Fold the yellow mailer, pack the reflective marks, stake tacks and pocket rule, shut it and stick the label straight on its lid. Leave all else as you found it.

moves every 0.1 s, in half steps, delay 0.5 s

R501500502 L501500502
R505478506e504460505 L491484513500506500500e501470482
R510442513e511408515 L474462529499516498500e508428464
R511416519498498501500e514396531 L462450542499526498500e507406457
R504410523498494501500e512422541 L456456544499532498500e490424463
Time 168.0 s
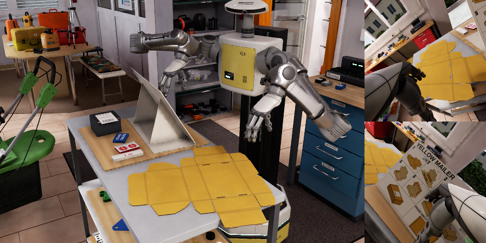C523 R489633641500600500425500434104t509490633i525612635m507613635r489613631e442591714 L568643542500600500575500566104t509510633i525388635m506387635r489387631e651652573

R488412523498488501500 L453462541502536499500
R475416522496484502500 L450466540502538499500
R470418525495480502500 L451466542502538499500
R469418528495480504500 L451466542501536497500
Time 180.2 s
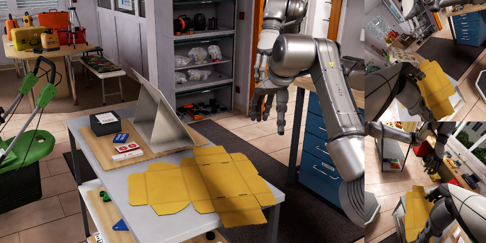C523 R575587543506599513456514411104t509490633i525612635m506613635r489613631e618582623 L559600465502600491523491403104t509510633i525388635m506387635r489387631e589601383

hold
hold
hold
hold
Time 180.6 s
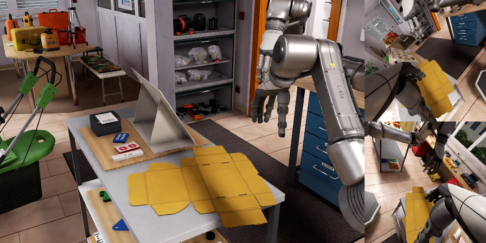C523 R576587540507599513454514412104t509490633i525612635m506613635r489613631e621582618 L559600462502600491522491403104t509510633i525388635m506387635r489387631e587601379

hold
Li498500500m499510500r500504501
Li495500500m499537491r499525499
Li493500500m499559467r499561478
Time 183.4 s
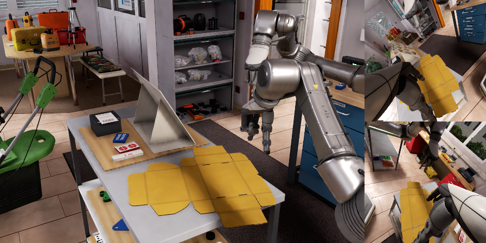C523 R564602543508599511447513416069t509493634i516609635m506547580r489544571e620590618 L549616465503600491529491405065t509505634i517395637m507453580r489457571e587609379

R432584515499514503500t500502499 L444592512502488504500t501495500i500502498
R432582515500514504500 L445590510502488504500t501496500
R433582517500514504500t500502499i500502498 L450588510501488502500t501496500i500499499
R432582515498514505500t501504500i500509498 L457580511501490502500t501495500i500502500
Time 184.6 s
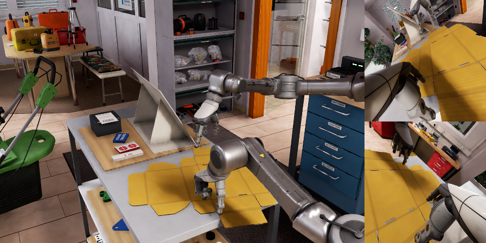C523 R519655554507600505424509435058t511503634i516609635m506547580r489544571e612620608 L519668471504600494548493413047t511493634i516407636m507453580r489457571e588637391

R500524500 Li500494500
R502514499t500507500i500499500m500500499e498502496 Li500493500
R502504499t501523499i501482501m500500497r500500497 Li500493500
Rt500499500i500499500m500500499r500499500
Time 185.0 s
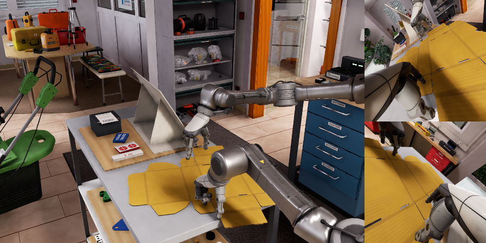C523 R512668555506600504421508439052t511505634i516601637m507547581r489543572e609626602 L519672471503600495549494413047t511494634i516408635m507453580r489457572e589640391

Ri500499499m500500501 Li500495499
R508506503i500505499r500500502 L497504499
R521506503499496498500i500505499 L486506498497496499500
R537506503499492498500 L477506497497494499500
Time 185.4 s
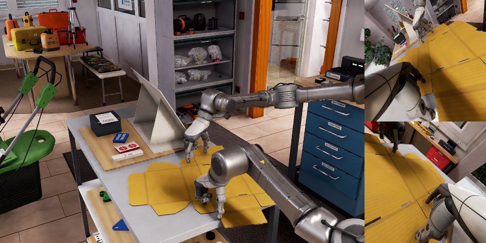C523 R512672555505600504421507440048t512508634i516598636m507547580r489544571e609628602 L519672471503600495549494413050t511495633i516405636m507453580r489457572e589640391

R545504502502490499500i501500500 L472506497497494499500
R547504501501490497500 L473506499497492499500
R543504502501490497500i501496501 L471506504497492499500i498499500
R537502505501490497500 L473506508497492499500i498500500
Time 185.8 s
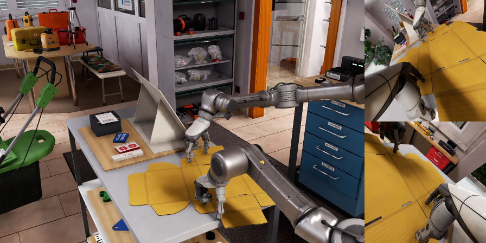C523 R512672555505600504421506440049t511506634i516596635m507547580r489543572e610628602 L519673471503600495549494413051t511495633i517403635m507453580r489457572e589640391

R523502503i502494501 Li498500501
Ri502492501 L496506502i498500501
Ri502491502
Ri502490502 Li498499500
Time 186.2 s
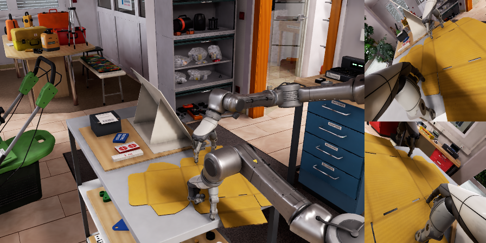C523 R521673556504600504425506434052t511505634i515601634m507547580r489543572e615630608 L513673471503600495553494415052t511495633i517401635m507453580r489457572e587639394

R504504500i502490502 L497508497
R513506499501498497500i502489501 L489508501497496497500
R521508497501496497500i502489501 L483508501497494497500i499499499
R524508496501494497500i503488501 L480502505497494499500
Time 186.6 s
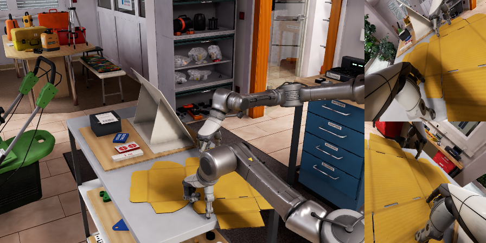C523 R524673556504600504427506432053t511505634i515601635m507547580r489543572e618630611 L510672472503600495554495416051t511495633i516403636m507453580r489457572e586638396

R527508492503494497500i503488500 L480502505497494499500
R527508492502494495500 L481502506497494499500i500499500
R524508491502494495500i504489500 L485502505
Li500498500
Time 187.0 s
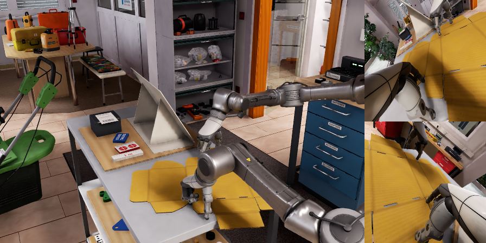C523 R525672556504600504427505432052t511505634i515600635m507547580r489543572e618630611 L509673472504600495555494417050t511495633i515403636m507453580r489457572e585638397

R510508498i504492501 L498502501500498500500
Ri504494501 Li500497500
L502502499
Ri503496501
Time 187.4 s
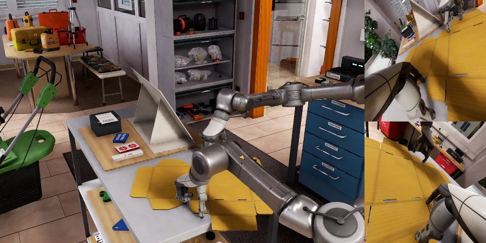C523 R529673555503600504429505429050t511505634i515595635m507547580r489543572e621631613 L504673473504600495558493419050t511495633i516405635m507453580r489457572e583637401

hold
R506500499i502497501 L502492499
R505474498i502498501 L502466499i500497500
R507454492502496499500t500498500i502500501 L502448499t500497500i500502500
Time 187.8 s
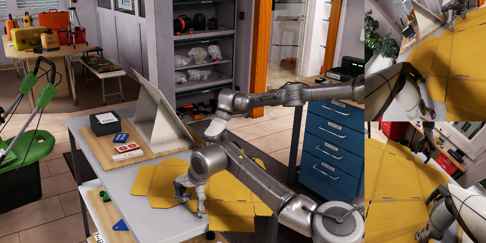C523 R530672554503600504430505429048t511505634i517593635m507547580r489543572e621631614 L503673474504600495559494420050t511495633i516404635m507453580r489457572e583637402

R512462477502492504500i499506500 L505464498501502502500t501493500i501504500r500500499
R518486461501488506500i498506499 L506490495504504505500t500498500i501500500
R518500452501486506500t499497500i497508499 L504504494506504504500t501497497i500501500
R518504452501486508500 L502506495508504503500t501497495i500504496
R519504454501486508500t499495500i499506500 L503506497506504504500i500505497
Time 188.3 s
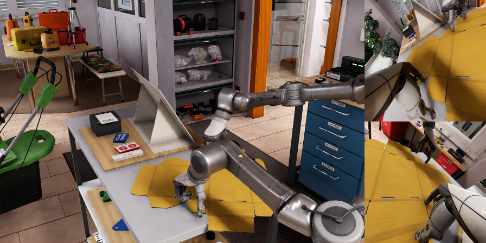C523 R531671555505600504430506429048t511505634i519591636m507547580r489543572e621630614 L503671474504600495559493420051t511495633i516402635m507453580r489457572e583636402

R519502456500486509500t500497500i500502500 L505504496506504504500t501496495i500505495
R520500453500486509500t499495500i500504500 L505504496506504504500t501497496i500505495
R519502454500486509500 L506506495506504504500t501496495i499505495
R519502454500486509500t499495500i500505500 L505506496507504506500i500504495
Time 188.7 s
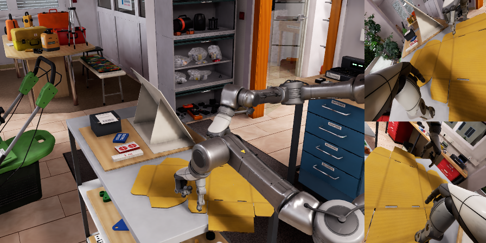C523 R533666548500600505436504424053t511503634i517598636m507547580r489543572e620629613 L504667473502600497558497418046t512491633i517404636m507453580r489457571e583635400

R519502454500486509500t499498500 L505504496507504506500t501497497i500504495
R519502454501486506500t499496499i500505499 L505506496506504504500i500504496
R518506457501488506500i500502499 L505506496506504504500i500505498
R514514467501490506500t499496499i500503499 L505506496506502504500t500498500i500504500
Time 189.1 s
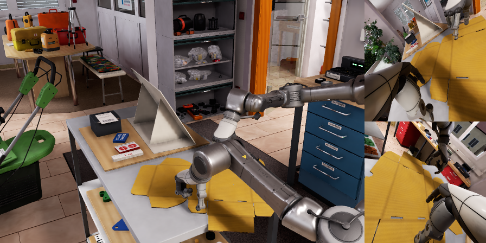C523 R536667538493600506444501417061t510498634i516603636m507547580r489543572e619632612 L504668473499600502555502417037t513485627i517411630m507453580r489457571e585637398

R512524477500494504500 L505508496506504504500t500498500i500504500
R508528488499496503500t500499500 L503510497506504504500t501496500i501504500
R503530497 L504514498506504504500i501504500
R501528502 L504520498i500503500
